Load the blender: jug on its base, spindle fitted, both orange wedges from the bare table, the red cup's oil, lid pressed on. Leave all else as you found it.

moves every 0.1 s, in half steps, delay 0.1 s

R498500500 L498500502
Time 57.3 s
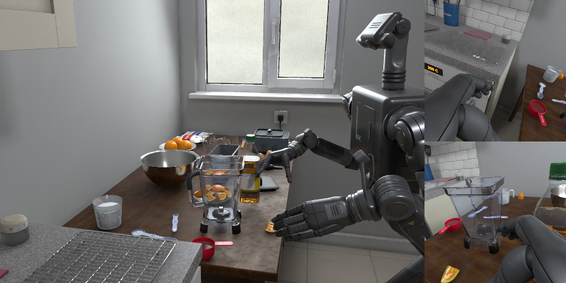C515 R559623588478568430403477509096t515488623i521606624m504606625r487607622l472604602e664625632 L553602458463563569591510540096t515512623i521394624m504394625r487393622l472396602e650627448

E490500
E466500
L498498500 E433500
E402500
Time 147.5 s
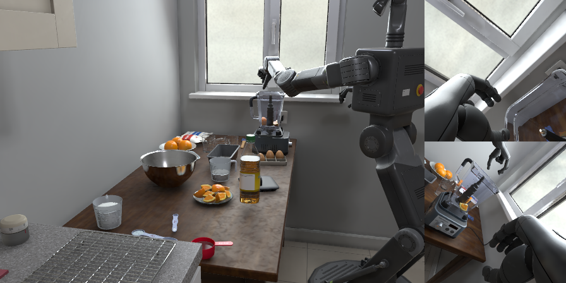C515 R678585762469589534421456542031t515523624i521570626m504570625r487571621l473572609e782574708 L573562795479587545486543411045t515483624i524424626m506424625r490459565l478461559e587547677

hold
hold
L493486479501494497500t500502500i500497500m500497500
L486472460501486493500t500508500i500492500m500492500
L476458438499480487500t500513500i500487500m500487500
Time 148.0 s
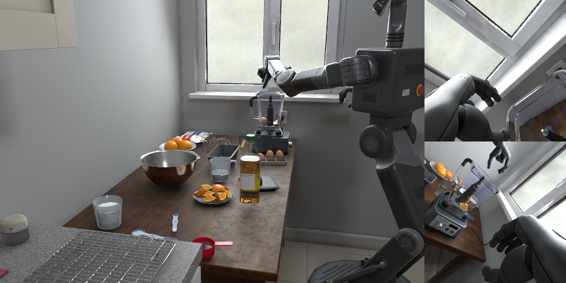C515 R678585762469589534421456542031t515523624i521570626m504570625r487571621l473572609e782574708 L572561794479587545488543411045t515483624i524423626m506423625r490459565l478461559e586548675

L470448426499476483500t500517500i500484500m500484500
L466442417500472480500t500516500i500485500m500485500
L463442411500470480500t500510500
L464444407498470481500e458498456
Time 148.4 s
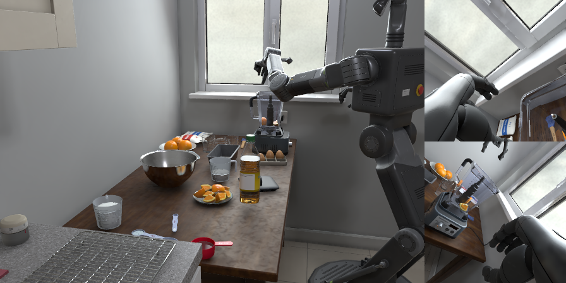C515 R678585762469589534421456542031t515523624i521570626m504570625r487571621l473572609e782574708 L566549777482590541512543411086t515504625i524403626m506403625r490459565l478461559e574552664

L465448406498470481500e460494457
L463452405501470482500
L464458402502470481500
L465462400502470481500
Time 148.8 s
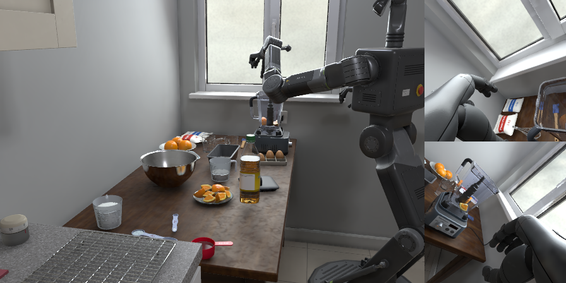C515 R678585762469589534421456542031t515523624i521570626m504570625r487571621l473572609e782574708 L558539757485591537537540417090t515506625i524401626m506401625r490459565l478461559e567552654

L464464398502470481500
L463470396502472481500
L465476395503472483500
L464480393503472483500
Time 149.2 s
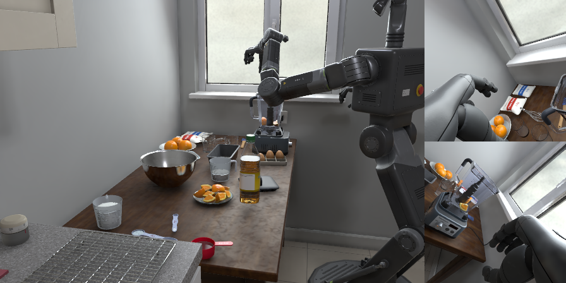C515 R678585762469589534421456542031t515523624i521570626m504570625r487571621l473572609e782574708 L552533738489592537557537427090t515506625i524401626m506401625r490459565l478461559e562553646

L467486394505472482500
L467492394506472484500
L468498392507474486500
L467502390509474485500e486514421
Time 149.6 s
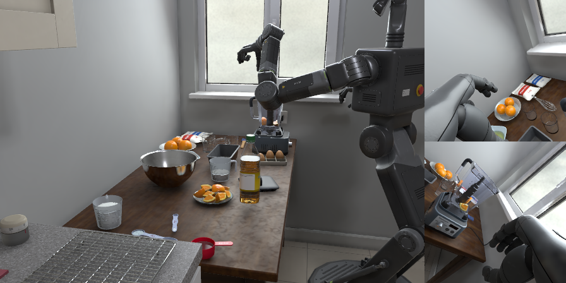C515 R678585762469589534421456542031t515523624i521570626m504570625r487571621l473572609e782574708 L544530713491591540577532445090t515506625i524401626m506401625r490459565l478461559e557556630

L468508392509474485500
L470512393508474488500e492512402
L473516394509476487500e496506387
L473520394510476489500
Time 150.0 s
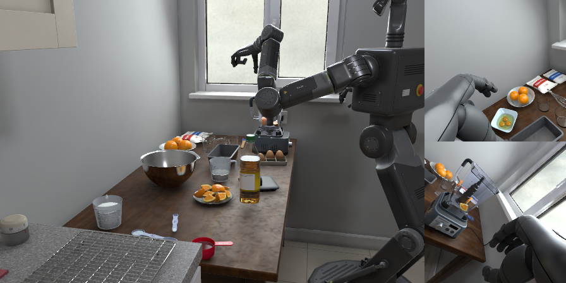C515 R678585762469589534421456542031t515523624i521570626m504570625r487571621l473572609e782573708 L537532689492589545589527464090t515506625i524401626m506401625r490459565l478461559e555559608

L474526395511476491500
L475530397511478491500
L475534399511478491500
L475536402510478493500e553564452
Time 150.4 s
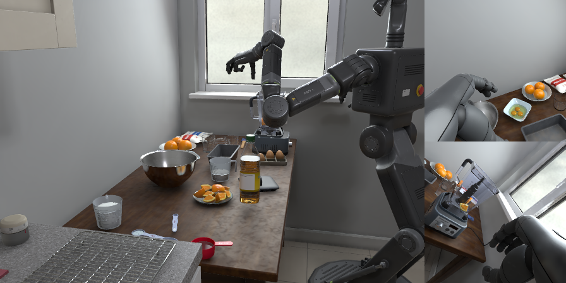C515 R678585762469589534421456542031t515523624i521570626m504570625r487571621l473572609e782574708 L531537667490585552596522482090t515506625i524401626m506401625r490459565l478461559e562567589

L476542401510478493500
L477544403510478493500
L477546403510476493500
L475546403510476493500
